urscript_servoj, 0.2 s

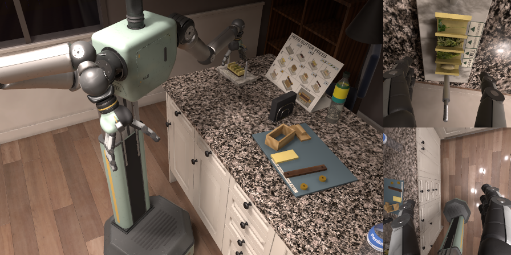R joints 40 114 -5 139 -75 26 -104, 380 -384 451, 43 8 -90, -38 -89 -26, 126, tips 0 -75 145, 23 74 147, 0 74 147, -23 74 147. L joints -6 41 94 59 -1 -98 -24, 14 852 87, -5 3 -100, -37 -93 -1, 126, tips 0 76 145, 23 -74 147, 0 -73 146, -23 -74 147. Torso joints 923. Base. Camera 977 -928 1187, -45 63 -63, 81 59 1
servoj([0.6918, 1.9909, -0.0862, 2.4216, -1.3011, 0.4541, -1.8162]) # right
rq_move(0) # right
set_thumb([0.000, -0.075, 0.145]) # right
set_index([0.023, 0.074, 0.147]) # right
set_middle([0.000, 0.074, 0.147]) # right
set_ring([-0.023, 0.074, 0.147]) # right
servoj([-0.0994, 0.7102, 1.6468, 1.0382, -0.0137, -1.7175, -0.4238]) # left
rq_move(0) # left
set_thumb([0.000, 0.076, 0.145]) # left
set_index([0.023, -0.074, 0.147]) # left
set_middle([0.000, -0.073, 0.146]) # left
set_ring([-0.023, -0.074, 0.147]) # left
set_torso([0.923])
set_base([0.000, 0.000, 0.0000])

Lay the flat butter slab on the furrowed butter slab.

servoj([0.6925, 1.9897, -0.0886, 2.4227, -1.3008, 0.4519, -1.8160]) # right
servoj([-0.0997, 0.7118, 1.6247, 1.0335, 0.0840, -1.7148, -0.5033]) # left
set_thumb([0.000, 0.076, 0.144]) # left
set_index([0.023, -0.074, 0.146]) # left
set_base([0.000, 0.000, 0.0001])
